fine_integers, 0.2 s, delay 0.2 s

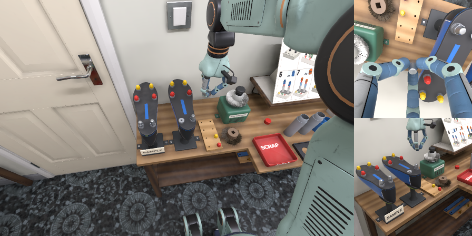R 462 13 253, 0 -1 -100, 28 96 -1, 12, tips 0 -14 146, 12 7 146, -12 7 146. Base. Head -9 52. Camera 55 198 647, 61 -10 -79, -16 -99 0
46211,1305,25260,4427,31084,-115,1181,0,-1435,14565,1203,710,14573,-1159,670,14591,0,0,0,-1598,9075

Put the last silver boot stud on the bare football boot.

42937,7033,24785,-8347,30287,-170,35,0,-441,14081,-69,32,13905,114,-69,13818,9,-13,-4,-1603,9073
